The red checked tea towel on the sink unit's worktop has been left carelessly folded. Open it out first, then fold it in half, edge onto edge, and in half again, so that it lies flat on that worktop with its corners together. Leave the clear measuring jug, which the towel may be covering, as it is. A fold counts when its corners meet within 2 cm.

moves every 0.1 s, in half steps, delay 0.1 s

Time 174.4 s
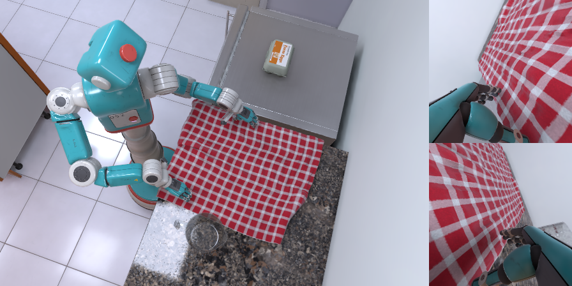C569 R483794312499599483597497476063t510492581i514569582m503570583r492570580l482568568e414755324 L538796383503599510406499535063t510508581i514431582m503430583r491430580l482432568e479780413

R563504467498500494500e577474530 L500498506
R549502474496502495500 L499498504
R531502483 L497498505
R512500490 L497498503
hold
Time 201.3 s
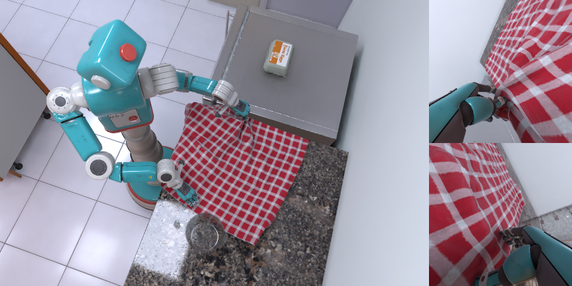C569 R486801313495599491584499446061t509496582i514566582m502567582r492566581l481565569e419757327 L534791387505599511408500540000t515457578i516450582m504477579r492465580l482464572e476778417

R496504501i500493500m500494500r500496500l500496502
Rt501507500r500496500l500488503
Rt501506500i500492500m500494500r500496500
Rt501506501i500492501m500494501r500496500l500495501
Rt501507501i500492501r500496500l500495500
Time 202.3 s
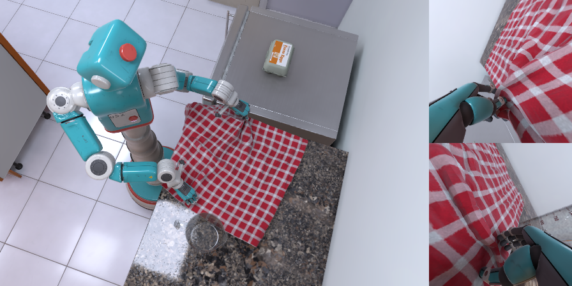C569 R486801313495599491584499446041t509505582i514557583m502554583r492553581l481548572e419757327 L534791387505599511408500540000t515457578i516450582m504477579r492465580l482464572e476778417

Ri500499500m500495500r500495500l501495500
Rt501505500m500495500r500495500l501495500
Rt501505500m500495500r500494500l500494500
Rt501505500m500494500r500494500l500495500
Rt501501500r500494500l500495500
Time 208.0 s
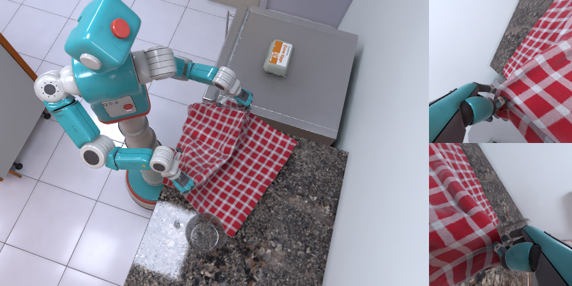C569 R486770313494599491584500446000t515538576i513543583m504522579r491529580l482530572e420744334 L534771387505599511408500540000t515457578i516450582m504477579r492465580l482464572e476758418

hold
hold
hold
R497488503499500498500 L497490503498502499500
R495478504498498494500 L496480507
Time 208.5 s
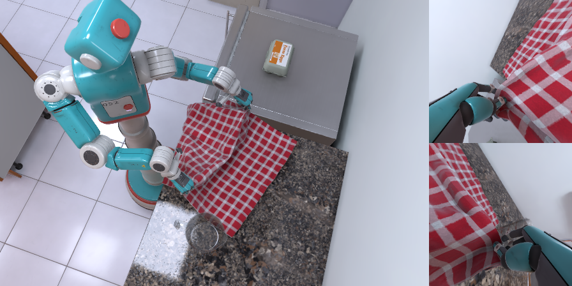C569 R486770313494599491584500446000t515538576i513543583m504522579r491529580l482530572e419744334 L534771387505599511408500540000t515457578i516450582m504477579r492465580l482464572e476758418

R495466504495498491500e486488481 L493466512493504498500
R495456504494496487500e484480473 L492454517491504498500
R493444504493496483500e479474469 L491442519489506497500
R493434506492494479500e479470469 L491432521487508498500
R493428506491494477500e480474474 L490426524484508496500
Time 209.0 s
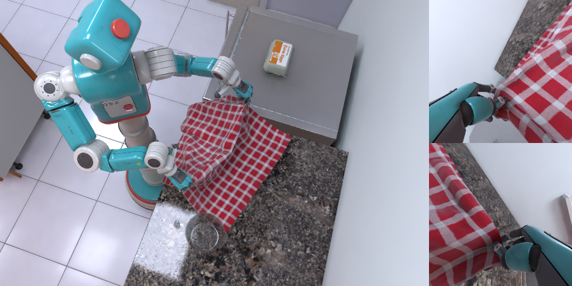C569 R485759314506599486585488449000t515538576i513543583m504522579r491529580l482530572e415739327 L533760390507600503410505544000t515457578i516450582m504477579r492465580l482464572e479756421

R493426506493494477500e484480482 L488424524484508494500e523474523
R491426507491494477500 L485424521486508494500e519464536
R491426505491494476500 L482424518485510492500e514456542
R490424503491494476500 L480424516487510489500e513464532
R490424501491494476500 L479424514486510487500e513466525
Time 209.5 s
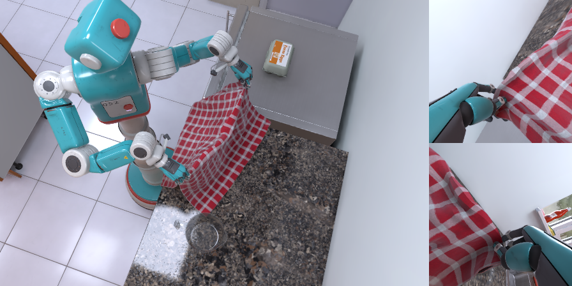C569 R485742315525595480584469455000t515538576i513543583m504522579r491529580l482530572e411735324 L530742395512599490414515549000t515457578i516450582m504477579r492465580l482464572e482749428

R491426498491494476500 L478424510485510485500e511466524
R491428498493494477500 L478428510485508485500e512470520
R492436500494496479500 L480436510488508487500
R492448502493496483500 L483448507491508490500
R494462502494498487500 L487462506491506492500i498520494
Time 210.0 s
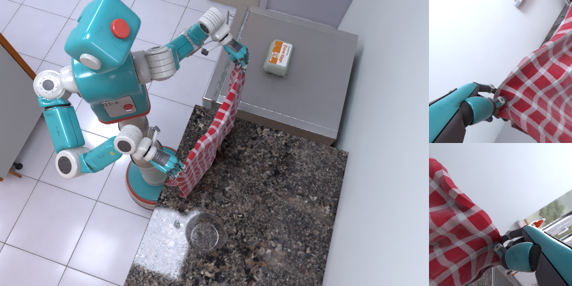C569 R484722314546585476577448462000t515538576i513543583m504522579r491529580l482530572e409731321 L526722397523594476422532553000t515457578i516450583m504477579r492465580l482464572e486740434

R494472502497498490500 L491474505
L493484504497500497500
R496494501499500498500
hold
hold
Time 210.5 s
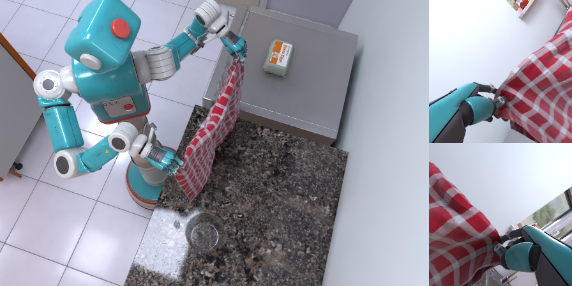C569 R483718314551582474574443464000t515538576i513543583m504522579r491529580l482530572e409730321 L524717398526593473424537553000t515457578i516450583m504477579r492465580l482464572e487739434

R496500501
hold
hold
hold
hold
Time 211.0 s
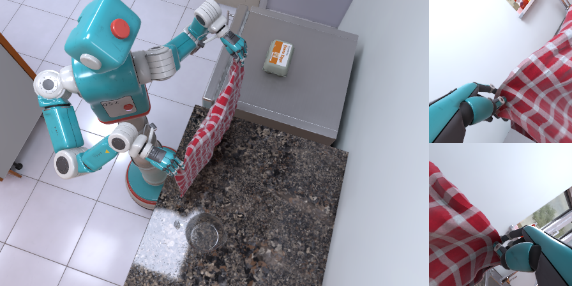C569 R483718314551582474574443464000t515538576i513543583m504522579r491529580l482530572e409730321 L524717398526593473424537553000t515457578i516450583m504477579r492465580l482464572e487739434

hold
hold
hold
hold
hold
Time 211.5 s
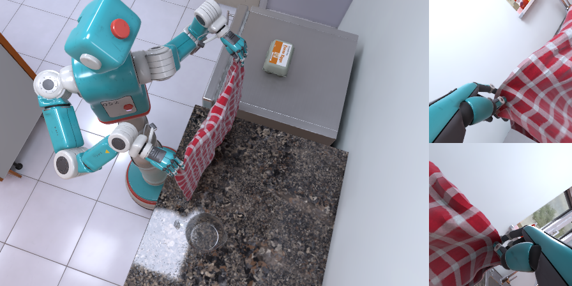C569 R483718314551582474574443464000t515538576i513543583m504522579r491529580l482530572e409730321 L524717398526593473424537553000t515457578i516450583m504477579r492465580l482464572e487739434

hold
hold
hold
hold
hold
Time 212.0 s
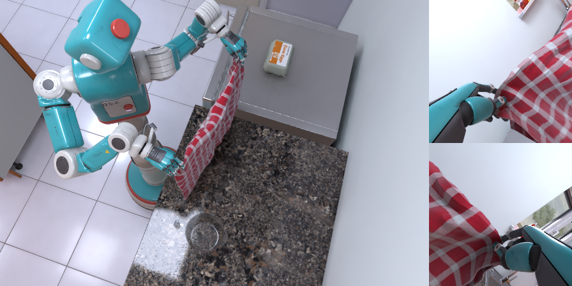C569 R483718314551582474574443464000t515538576i513543583m504522579r491529580l482530572e409730321 L524717398526593473424537553000t515457578i516450583m504477579r492465580l482464572e487739434

hold
hold
hold
hold
hold
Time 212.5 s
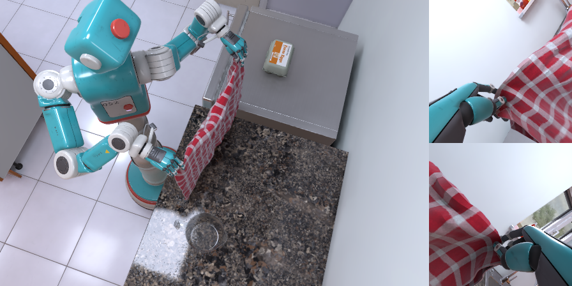C569 R483718314551582474574443464000t515538576i513543583m504522579r491529580l482530572e409730321 L524717398526593473424537553000t515457578i516450583m504477579r492465580l482464572e487739434

hold
hold
hold
hold
hold
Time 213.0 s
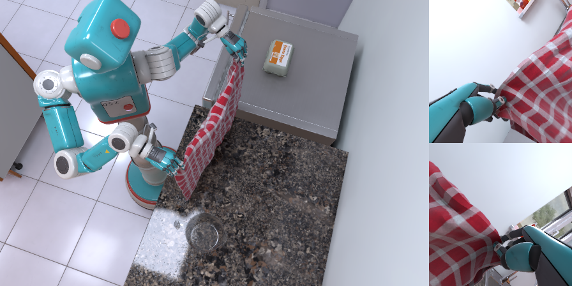C569 R483718314551582474574443464000t515538576i513543583m504522579r491529580l482530572e409730321 L524717398526593473424537553000t515457578i516450583m504477579r492465580l482464572e487739434

hold
hold
hold
hold
hold
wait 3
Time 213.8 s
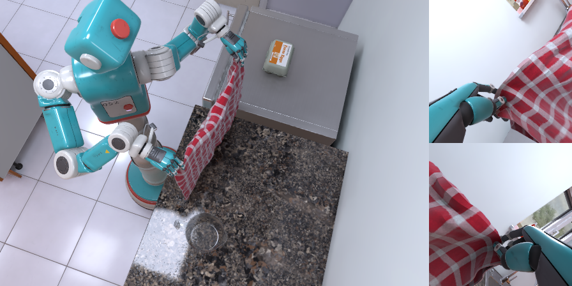C569 R483718314551582474574443464000t515538576i513543583m504522579r491529580l482530572e409730321 L524717398526593473424537553000t515457578i516450583m504477579r492465580l482464572e487739434

hold
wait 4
R495484495499500496500 L496486501499498496500
R497472490498500494500 L500472500498496492500
R513470488498498492500 L515468494496492487500
R535474486495498489500 L536474488495488483500
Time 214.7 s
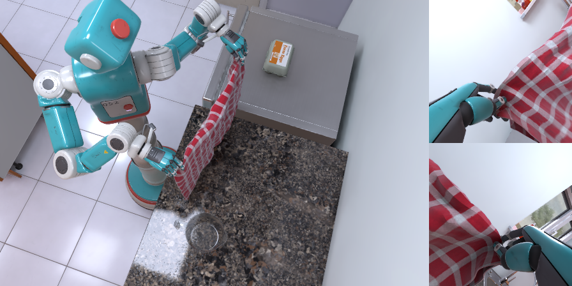C569 R484714312553581474573441465000t515538576i513543583m504522579r491529580l482530572e410728320 L525714397530592473424540551000t515457578i516449583m504477579r492465580l482464572e490736434

R573486477493500483500e542474509 L572486475499488482500
R601496469490500480500e553458512 L601494467503490482500
R601500467483492478500e552456514 L601500467504494486500
R587500471474484476500e547464520 L587500471503496489500
R576500474472482475500e554462528 L578498474501496489500
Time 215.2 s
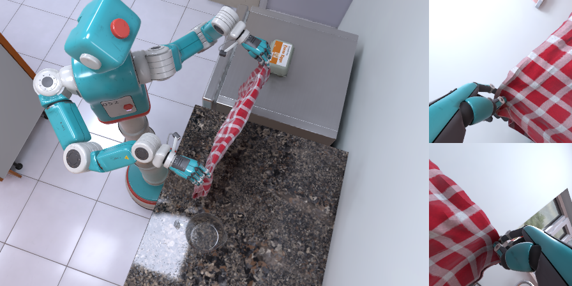C569 R506712305566569469564427474000t515538576i513543583m504522579r491529580l482530572e422719324 L547712390544587476426550546000t515457578i516449583m504477579r492465580l482464572e499732430

R557498480477484479500e554464535 L559494479501496487500
R524492491492490486500e533474522 L528492490499498488500
R496532501510496497500e507506504 L501534502503502497500
R477624507523500516500e487550498 L481626507513504515500
R450714514530498531500e465592495 L455714517519504532500
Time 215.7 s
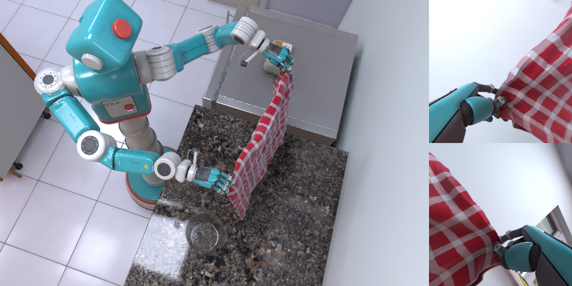C569 R516714301576557470556418487000t515538576i513543583m504522578r491529580l482530572e427715327 L558714386550584478429554545000t515457577i516449583m504477579r492465580l482464572e501732428

R411768530530494541500 L413768531518502541500
R379764543526490540500 L380764540513502538500
R372706547519492530500 L370706541506498527500
R385640541510496520500 L382640538501496518500e380498501
R404586536503498512500 L404588534496494516500e423462522
